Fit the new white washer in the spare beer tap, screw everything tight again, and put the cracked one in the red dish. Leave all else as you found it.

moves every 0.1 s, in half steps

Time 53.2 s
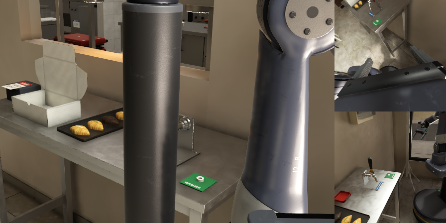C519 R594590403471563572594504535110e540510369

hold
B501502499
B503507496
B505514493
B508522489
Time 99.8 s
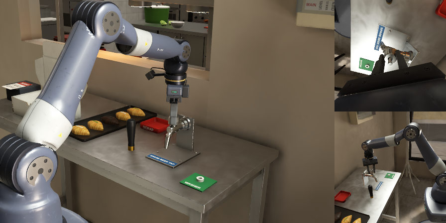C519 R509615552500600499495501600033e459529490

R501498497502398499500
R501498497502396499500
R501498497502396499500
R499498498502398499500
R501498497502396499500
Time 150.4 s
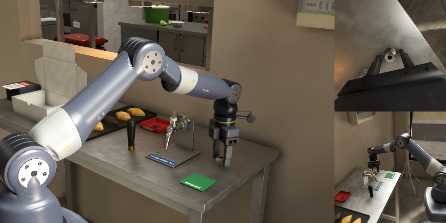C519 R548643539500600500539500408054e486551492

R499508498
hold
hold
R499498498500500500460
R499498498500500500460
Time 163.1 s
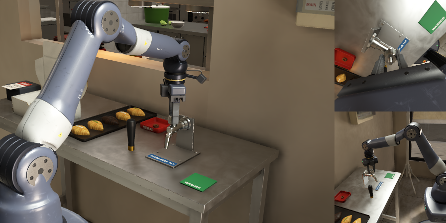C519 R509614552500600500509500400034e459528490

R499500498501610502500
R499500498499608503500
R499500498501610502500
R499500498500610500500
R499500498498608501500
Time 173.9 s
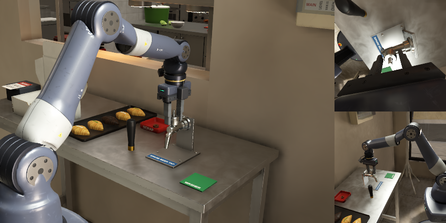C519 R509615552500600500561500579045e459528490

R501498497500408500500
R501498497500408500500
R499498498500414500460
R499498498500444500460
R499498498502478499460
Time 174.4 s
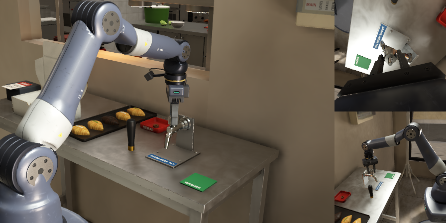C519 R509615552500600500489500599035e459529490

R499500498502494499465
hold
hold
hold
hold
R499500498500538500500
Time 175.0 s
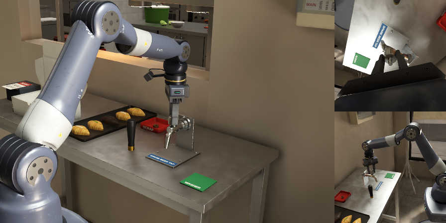C519 R509615552500600500490500600034e459528490

R499500498500576500500
R499500498500588500500
R499500498500586500500
R499500498501588502500
R499500498501586502500
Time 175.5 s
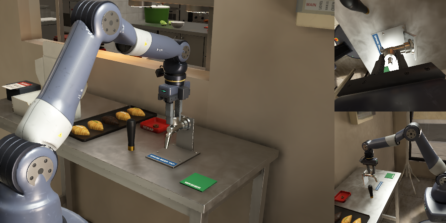C519 R509615552500600500567500575034e459528490

R499500498500574500500
R499500498500560500500
R499500498500556500500
R499500498500556500500
R499500498501556502500
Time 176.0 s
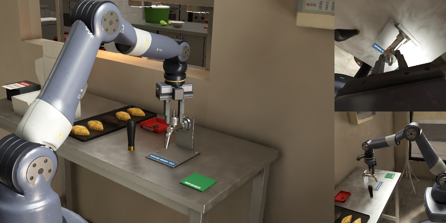C519 R509615552501600500596499527034e459528490

R499500498501552502500
R499500498498534501500
hold
hold
R499498498502516499500
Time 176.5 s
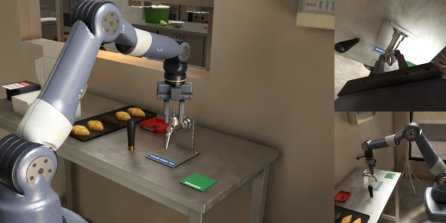C519 R509615552500600500600500506034e459529490

R499498498503530501500
R499498498501534502500
R499498498500530500500
R499498498500518500500
hold
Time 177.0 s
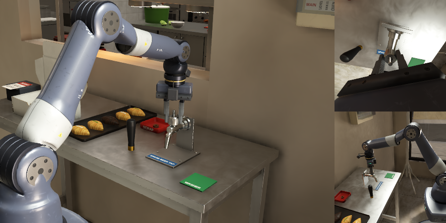C519 R509615552500600500599500484033e459528490

hold
hold
R499498498500504500500
R499498498500504500513
hold
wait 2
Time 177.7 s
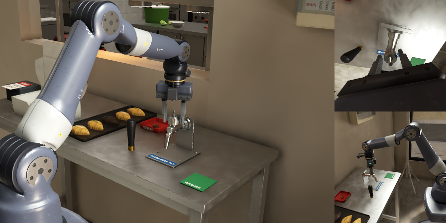C519 R509615552500600500598500482046e459528490

R501488497500502500508
R501470497
R499446498500492500500
R499424498500476500500
R495414498500450500500
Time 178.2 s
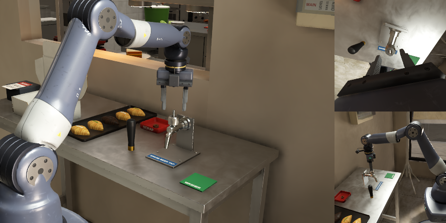C519 R509602552500600500600500495054e458527488

R489416501500418500500
R478426505500398500500
R464434509500392500500
R453448513500392500500
R441468517500392500500
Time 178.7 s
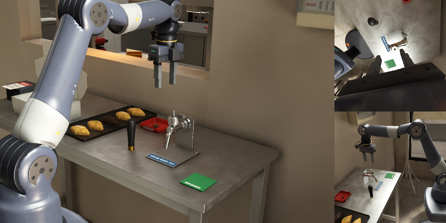C519 R500584555500600500561500579054e453524486

R436490520500392500500
R435508518500392500500
R439524516500392500500
R441536517502392499500
R447546516501392502500
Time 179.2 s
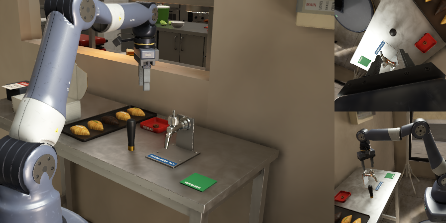C519 R483590561500600500463500593054e445521486

R453552513501392502500
R461560511500394500500
R470564507502398499500
R479562504500408500500
R488552502500422500500
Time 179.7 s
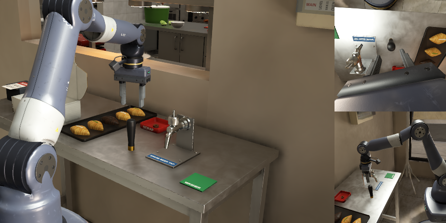C519 R474607564500600499403500525054e443522489

R496542500500444500500
R499532498502470499500
R499522498500486500500
hold
hold
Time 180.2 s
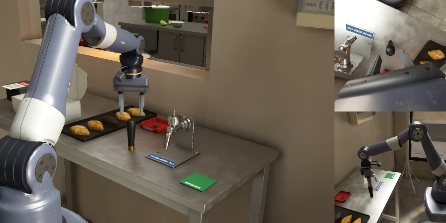C519 R474613564500600499400500504054e443524492

hold
hold
R501498497
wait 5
R501498497
hold
hold
hold
R499512498503500501500
R499528498
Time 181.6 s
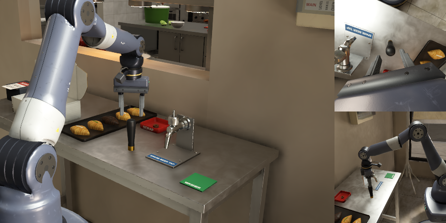C519 R474615564500600500400500504054e444524491

R500542496
R501548497
R501548497
R502544499
R499534498
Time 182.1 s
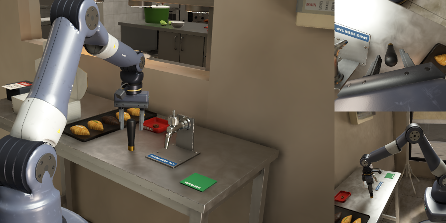C519 R474627564500600500400500504054e445527495

R499522498
R499510498
R501502497
hold
R501498497500502500460
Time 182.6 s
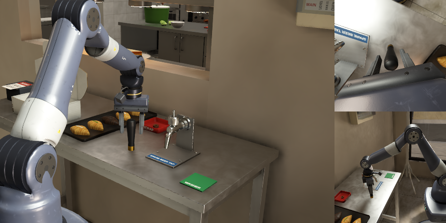C519 R474630564500600500400500504054e446528497

R499498498500502500460
R499498498500500500460
R501498497500498500460
R501498497500500500466
hold
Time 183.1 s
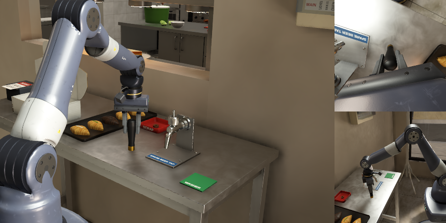C519 R474630563500600500400500505031e446528497

hold
hold
R499482498500488500500
R502462499500474500500
R505440497502446499500
R511424494502420499500
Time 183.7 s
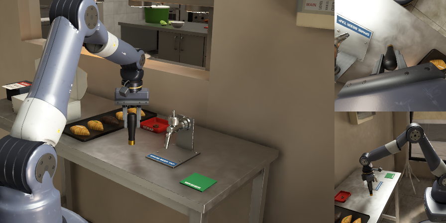C519 R474622564500600500402500482031e445526494

R520412490500406500500
R532410488500398500500
R544412484500394500500
R553416481500394500500
R563420478502394499500
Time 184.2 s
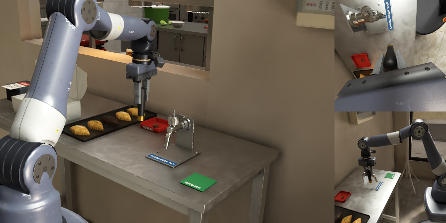C519 R484599560499600500457499409031e446522487

R571430477501394497500
R578442473501398497500
R578456473500406500500
R570472475500420500500
R557488479499436498500
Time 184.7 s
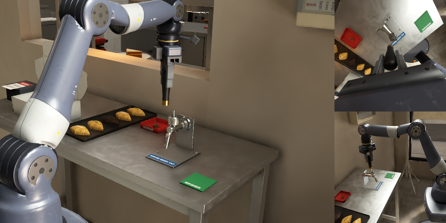C519 R504585554499600500544500410031e454524486

R536506488501456497500
R517516493502474499500
R504512495500488500500
hold
hold
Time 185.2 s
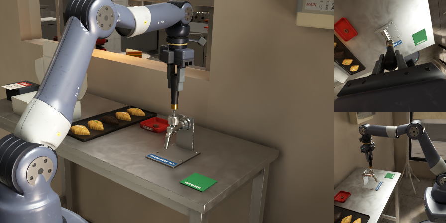C519 R509587552500600499564500423031e457525486

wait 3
R498500501
R496502502502500499500
R498504501
R499506498
R501508497
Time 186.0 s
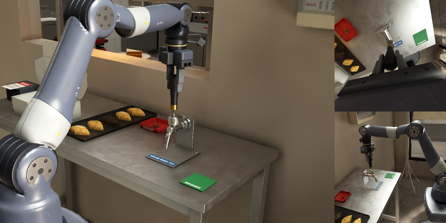C519 R509588553500600500564500423031e456525487

R499510498
R499510498
R499508498
R499508498
R499508498
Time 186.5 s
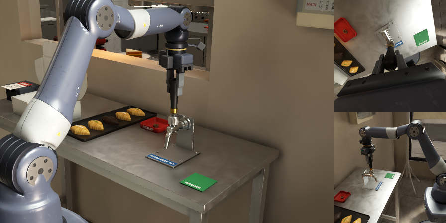C519 R509591552500600500564500423031e457525487

hold
hold
R499506498501542502500
R499506498501586502500
R499506498501604502500
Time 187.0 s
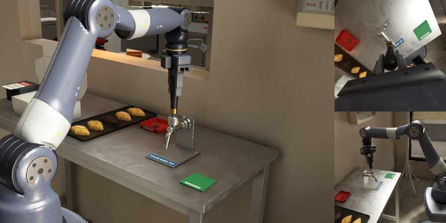C519 R509591552500600500537500407031e457525487

R499506498501604502500
R499506498501604502500
R499506498501604502500
R497506499501604502500
R497506499501606502500
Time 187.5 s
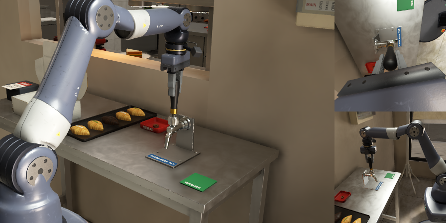C519 R509591552501600500444500417031e456525486

R497506499501606502500
R497504499501606502500
R497504499501602502500
R497504499501602502500
R497504499501604502500
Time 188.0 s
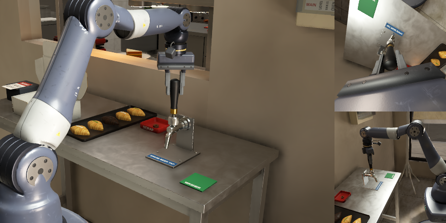C519 R509591552501600500400501500031e456525486

R497504499501604502500
R497504499501606502500
R497504499501606502500
R497504499501604502500
R498504501501602502500
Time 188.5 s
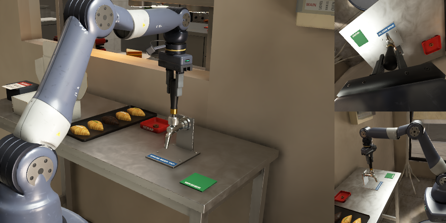C519 R509591552501600499444501583031e456525486

R498502501501604502500
R498502501501604502500
R498502501501604502500
R498502501503604501500
R498502501503604501500
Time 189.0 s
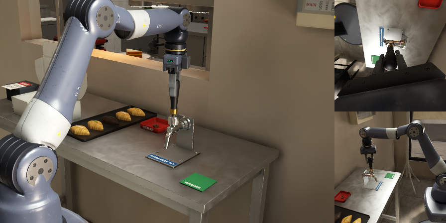C519 R509591552501600499538501593031e456525487

R498500501503604501500
R498500501503606501500
R500500500503604501500
R500500500503604501500
R500498500500604500500
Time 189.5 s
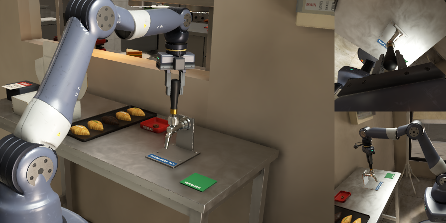C519 R509591552500600500598500520031e457526487

R500498500500602500500
R500498500500596500500
R500498500500560500500
R500498500500520500500
hold
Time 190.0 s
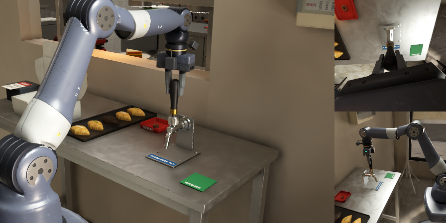C519 R509591552500600500590500456031e457526487

hold
R500498500500498500511
R500498500500488500500
R499498498500450500500
R498498496500412500500
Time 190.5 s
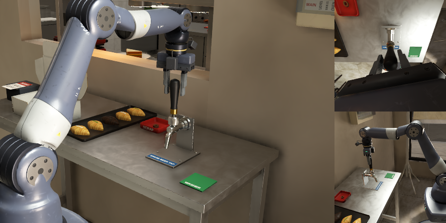C519 R509591553500600500596500471042e457526487

R499498498502392499500
R499498498502390499500
R499498498500390500500
R501500497500390500500
R501500497500390500500
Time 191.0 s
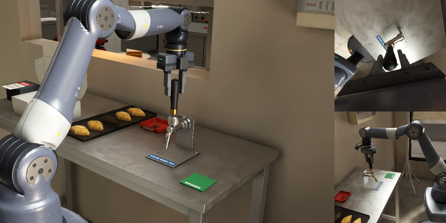C519 R509591553500600500574500567042e457526487

R498498496500392500500
R499498498502390499500
R499498498502390499500
R499498498500392500500
R499500498499390498500
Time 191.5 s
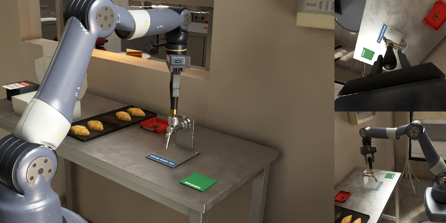C519 R509591553500600500480500598042e457526487

R501500497500390500500
R498498496500390500500
R499498498502390499500
R499498498502390499500
R501500497500390500500
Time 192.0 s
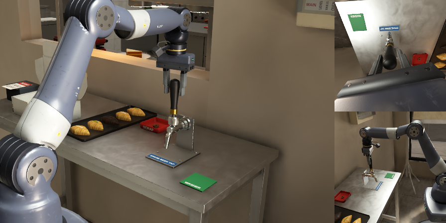C519 R509591553500600500405500532042e456525487

R501500497499390498500
R499498498499390498500
R498498496500390500500
R499498498500390500500
R499498498502390499500
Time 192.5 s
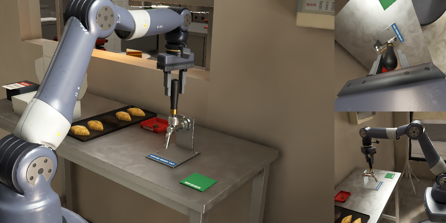C519 R509591552500600500425500434042e457525487

R499498498502390499500
R501500497500392500500
R499500498500392500500
R499498498502390499500
R499498498502390499500
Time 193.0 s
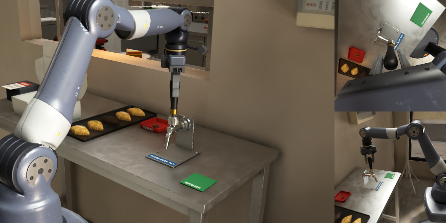C519 R509591552500600500519500402042e457525487

R501498497500398500460
R499500498500434500460
R499498498502474499460
R499498498
R499498498500500500500
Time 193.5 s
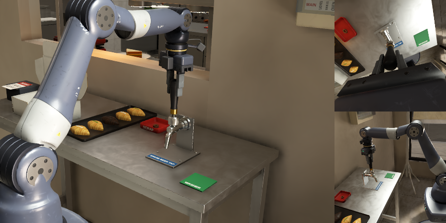C519 R509591552500600500564500423031e457525487

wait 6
R497498499
hold
hold
R497498499500544500500
R497498499500588500500
R497498499500602500500
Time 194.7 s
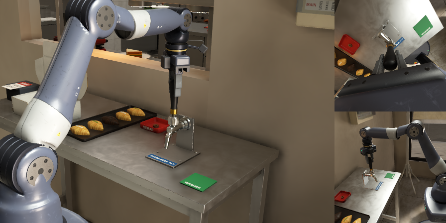C519 R509591552500600500527500404031e457525487

R497498499500602500500
R497498499500604500500
R497498499500604500500
R497498499501604502500
R497498499501604502500
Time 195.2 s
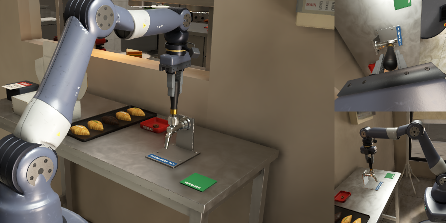C519 R509591552501600500436501423031e456525486

R497498499499606503500
R497498499499606503500
R496498500499604503500
R496498500501602502500
R497498499501604502500
